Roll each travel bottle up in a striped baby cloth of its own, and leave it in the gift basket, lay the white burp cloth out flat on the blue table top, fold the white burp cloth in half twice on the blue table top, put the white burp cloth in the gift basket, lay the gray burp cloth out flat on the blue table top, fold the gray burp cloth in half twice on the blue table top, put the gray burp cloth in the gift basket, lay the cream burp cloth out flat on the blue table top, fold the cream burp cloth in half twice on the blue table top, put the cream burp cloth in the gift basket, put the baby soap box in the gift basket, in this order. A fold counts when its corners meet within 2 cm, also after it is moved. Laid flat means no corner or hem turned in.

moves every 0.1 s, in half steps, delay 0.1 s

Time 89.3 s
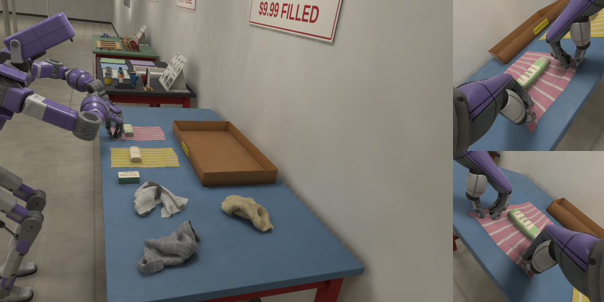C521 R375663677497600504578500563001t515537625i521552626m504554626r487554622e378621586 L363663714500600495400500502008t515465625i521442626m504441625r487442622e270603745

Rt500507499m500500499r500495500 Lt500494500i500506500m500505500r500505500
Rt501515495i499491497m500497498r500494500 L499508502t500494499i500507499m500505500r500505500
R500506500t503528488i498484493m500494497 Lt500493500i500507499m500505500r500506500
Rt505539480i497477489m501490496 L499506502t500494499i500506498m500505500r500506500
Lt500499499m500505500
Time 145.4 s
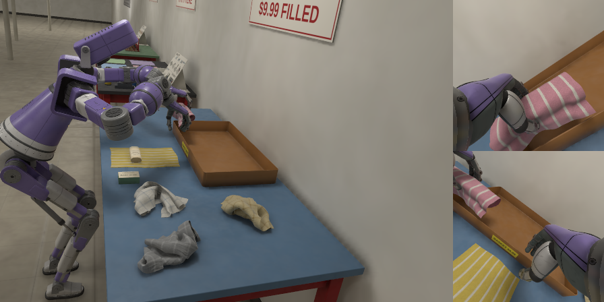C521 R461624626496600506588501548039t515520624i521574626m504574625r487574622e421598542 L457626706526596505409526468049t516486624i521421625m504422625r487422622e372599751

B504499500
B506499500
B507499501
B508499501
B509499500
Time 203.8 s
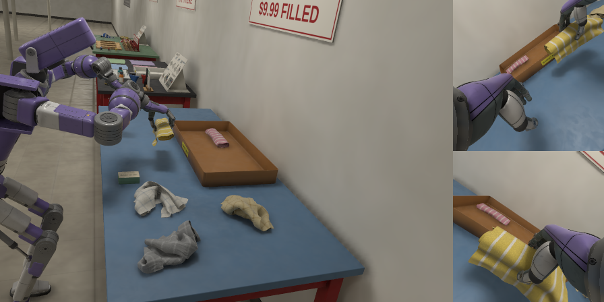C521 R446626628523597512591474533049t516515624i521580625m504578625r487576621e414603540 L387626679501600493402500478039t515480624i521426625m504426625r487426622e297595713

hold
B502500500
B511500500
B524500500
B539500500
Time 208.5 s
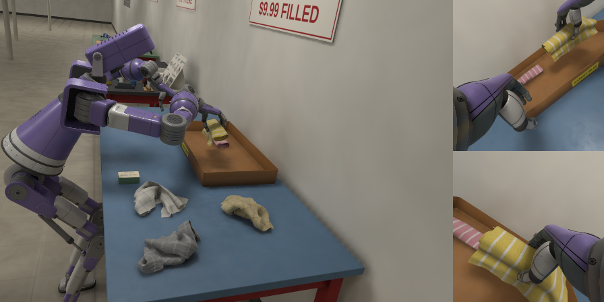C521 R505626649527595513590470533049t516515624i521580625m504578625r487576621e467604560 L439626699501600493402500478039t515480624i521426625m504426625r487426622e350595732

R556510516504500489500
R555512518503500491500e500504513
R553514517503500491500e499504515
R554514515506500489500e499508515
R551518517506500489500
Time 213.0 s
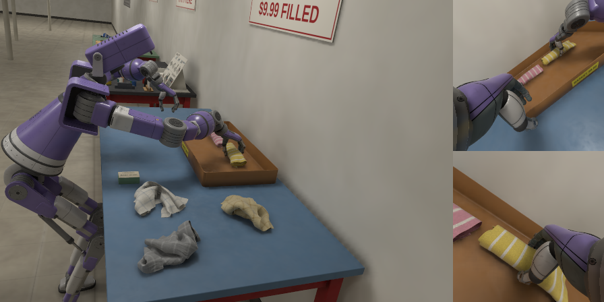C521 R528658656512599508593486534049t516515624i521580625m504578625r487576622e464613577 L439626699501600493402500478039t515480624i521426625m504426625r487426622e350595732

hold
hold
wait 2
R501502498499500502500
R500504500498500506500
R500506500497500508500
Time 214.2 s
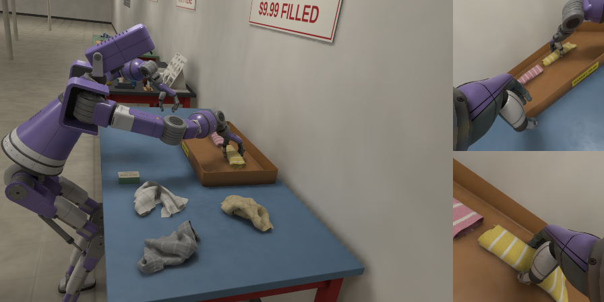C521 R528661656502600504594496534049t516515624i521580625m504578625r487577622e464612581 L439626699501600493402500478039t515480624i521426625m504426625r487426622e350595732

R499504502
R500498500501500498500
hold
R501500498
hold
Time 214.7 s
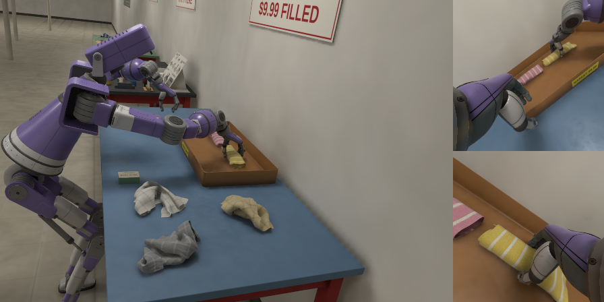C521 R528660656503600504594496534049t516515624i521580625m504578625r487576622e464612581 L439626699501600493402500478039t515480624i521426625m504426625r487426622e350595732

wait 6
Rt500517497
Rt499510499i500494500m500497500r500500499
Rt499499500i500502500m500504500r500506500
Rt499495500i500504500m500506500r500508500
Rt499494500i500504500m500506500
Rm500503500
Rt500499500
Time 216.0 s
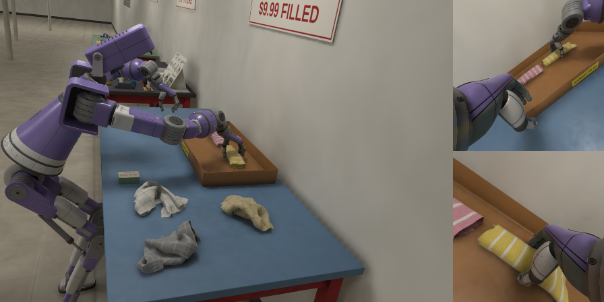C521 R528660656503600504594496534059t515510625i521584626m504584625r487584622e464612581 L439626699501600493402500478039t515480624i521426625m504426625r487426622e350595732

hold
Rt500496500i500504500m500504500r500505500
hold
R500498500
hold
R500484500t500498500i500502500m500502500r500502500
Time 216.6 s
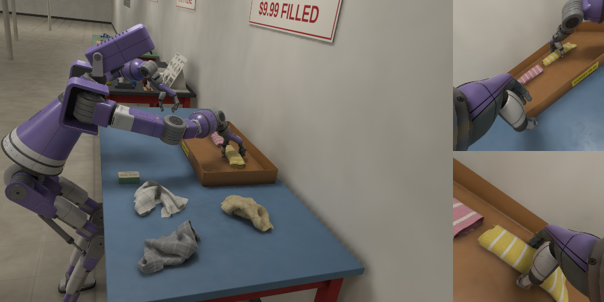C521 R528660656503600504594496534068t515505625i521588626m504588625r487589622e464612581 L439626699501600493402500478039t515480624i521426625m504426625r487426622e350595732

R498458499
R496436499
R493432495
R488432491t500501500i500501500r500498500
R481438482501498498500t500506500i500498500m500498500
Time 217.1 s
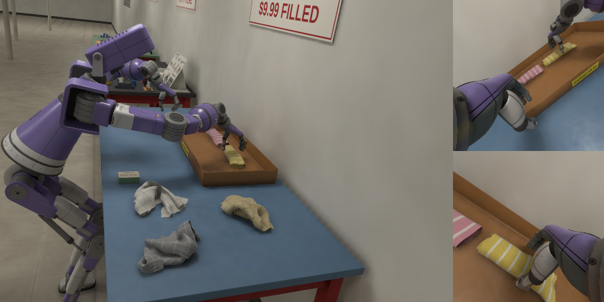C521 R527647656503600505594496534071t515504625i521590626m504590625r487591622e465606578 L439626699501600493402500478039t515480624i521426625m504426625r487426622e350595732

R474444473503498497500t500501500i500499500e510478448
R467450467503498497500t500502500i500497500m500497500r500497500
R462454463503496497500t500502500i500496500m500496500r500496500
R459460462t500503500
R456464458503496499500t500504500i500496500m500496500r500496500
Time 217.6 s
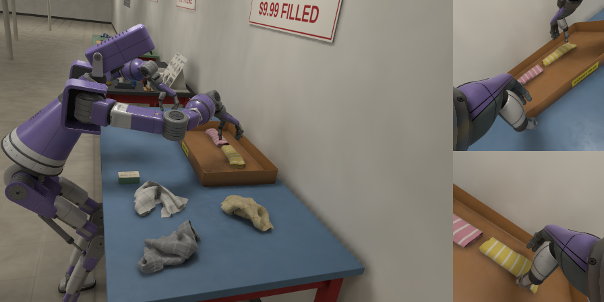C521 R519633648506600507593492536063t515508625i521586626m504586625r487586622e467602564 L439626699501600493402500478039t515480624i521426625m504426625r487426622e350595732

R454468458t500501500i500500499m500499500
R454470458500496500500t500506500i500497500m500498500r500497500
R453472459499496502500t500503500i500497500m500497500r500498500
R450474461499496504500t500504500m500498500r500497500e494486453
R449476460499496504500t500501500m500498500e493484455
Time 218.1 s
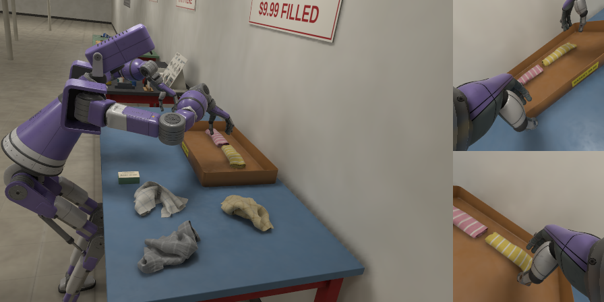C521 R506625637506599508592491539053t515513625i521581625m504582625r487582622e466600550 L439626699501600493402500478039t515480624i521426625m504426625r487426622e350595732

R449480460498496506500i500499500r500497500
R447482459498496506500t500506499i500496499m500497499
R447482459500496506500t500503500i500496500m500496500r500497500
R447486459499496508500t500505500i500497500m500498500r500498500
R448490462497496508500t500501500m500499500r500498500
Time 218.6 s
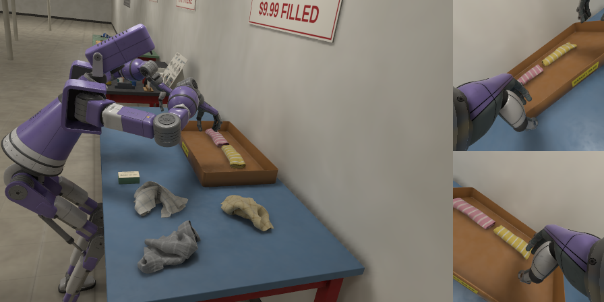C521 R492620626502600508591495542045t515518624i521577625m504578625r487578622e463598539 L439626699501600493402500478039t515480624i521426625m504426625r487426622e350595732

R454494468498496506500t500502500i500498500m500499500
R464496476498498506500t500507499i500495500m500497500r500499500
R473498482498498506500t500501500i500499500m500499500
R483500488t500498500m500499500e495494490
Re496490492
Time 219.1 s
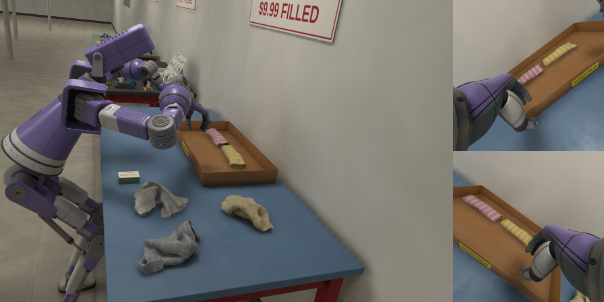C521 R482619619498600506590499544038t515522624i521574625m504576625r487576622e461598533 L439626699501600493402500478039t515480624i521426625m504426625r487426622e350595732

hold
hold
hold
B497500500
B487499500
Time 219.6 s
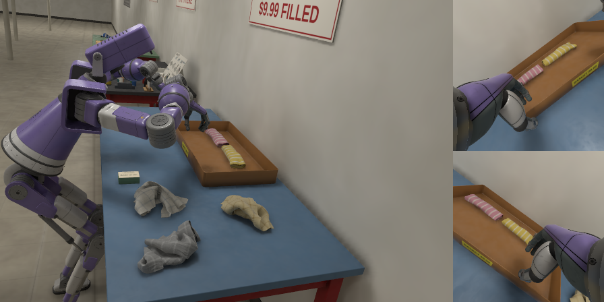C521 R482619619497600506590500544041t515519624i521575625m504575625r487576622e461597533 L439626699501600493402500478039t515480624i521426625m504426625r487426622e350595732

B472497500
B458496500
B446495500
R494496498 B441494500
B438493500
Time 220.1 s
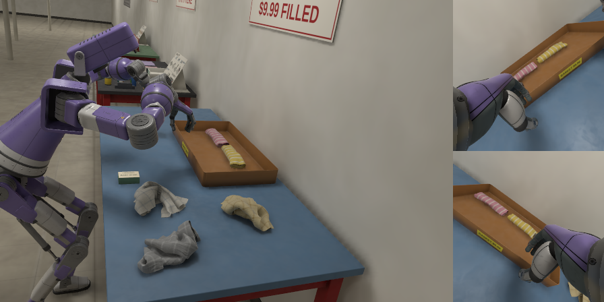C521 R461619609497600506590500545041t515519624i521575625m504575625r487576622e441597523 L419626689501600493402500478039t515480624i521426625m504426625r487426622e329595722

B441494499
B445495499
B454496500
B466497500
B482498500
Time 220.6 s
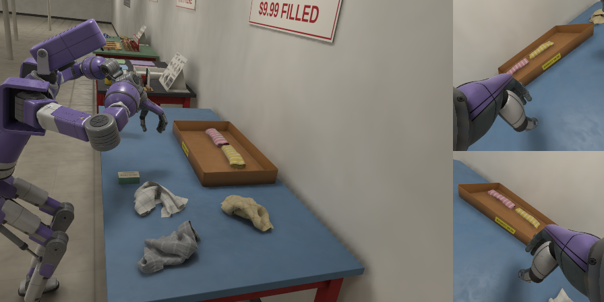C521 R435618596498600507590499544041t515519624i521575625m504575625r487576622e416597511 L393626676502600494402500479039t515480624i521426625m504426625r487426622e305595711

hold
hold
hold
hold
hold
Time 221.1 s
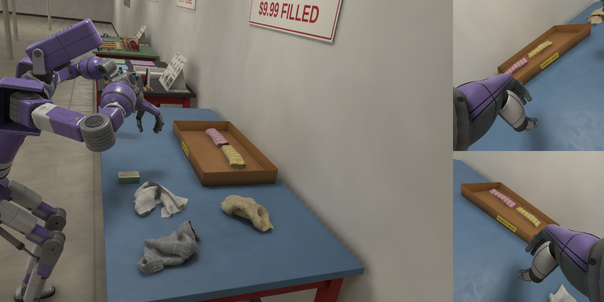C521 R436619597497600506590500544041t515519624i521575625m504575625r487576622e415597511 L394626677501600493402500479039t515480624i521426625m504426625r487426622e304595710

hold
hold
R507500492
R512500483r500499500
R523502472500498500500i500499500m500499500
R530504464i500501500m500500501
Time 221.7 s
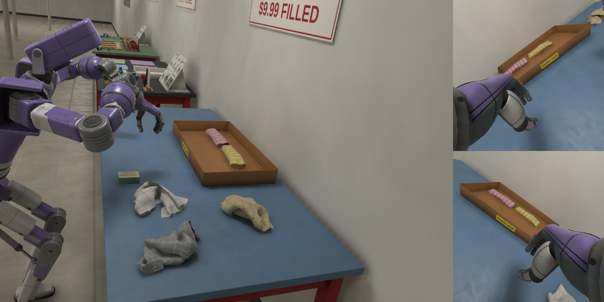C521 R438619594497600506590500545041t515519624i521575625m504575625r487576622e414597508 L394626676501600493402500479039t515480624i521426625m504426625r487426622e304595710

R537504458500496500500t500504500i500498500m500499500
R541506451t500499500i500500501r500499500
R544510448498498499500t500504500i500497500m500498500
R545512446498496499500t499500500i500499500m500499500
R543514447
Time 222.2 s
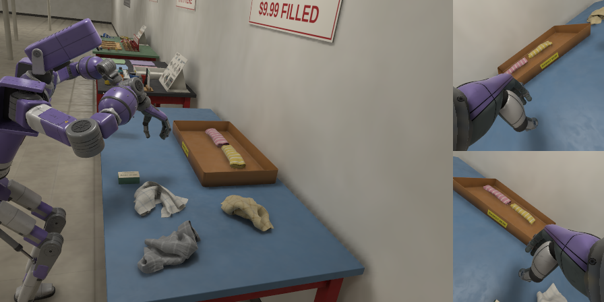C521 R449621581497600505588500548037t515522624i521573626m504574626r487574622e408599498 L394626676501600493402500479039t515480624i521426625m504426625r487426622e304595710

R543516447500498500500t500499500r500499500
R544518450500498500500
R543520452498496499500i500499500e480498474
R542522449m500499500
R539522450500496500500r500499500
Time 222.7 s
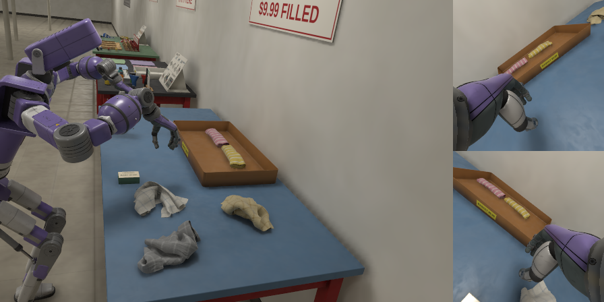C521 R460625569497600505587500550037t515521624i521573626m504573625r487574622e403599491 L394626676501600493402500479039t515480624i521426625m504426625r487426622e304595710

R541524451t500501500
R541526451500498500500
R539528452499498497500
R538532454501496498500
R537538456
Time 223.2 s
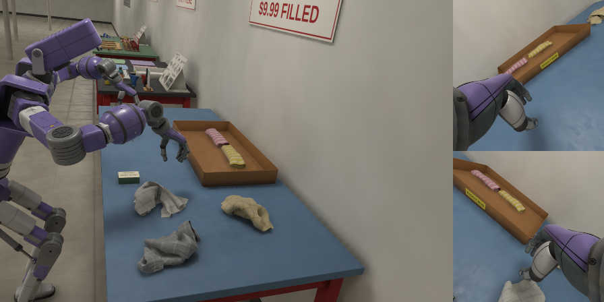C521 R470632556497600505585500552036t515522624i521572626m504573625r487573622e400601488 L394626676501600493402500479039t515480624i521426625m504426625r487426622e304595710

R534544459500498500500
R531548462498498499500
R527548465
R526546469500498500500
R522540474500498500500
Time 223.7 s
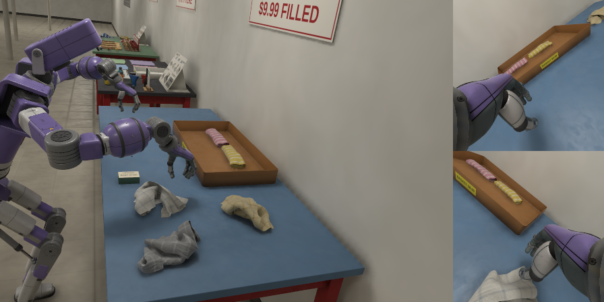C521 R479645545497600505584500554036t515522624i521572626m504573625r487573622e399605488 L394626676501600493402500479039t515480624i521426625m504426625r487426622e304595710

R515532482
R511522487
R505512493
hold
R500500500
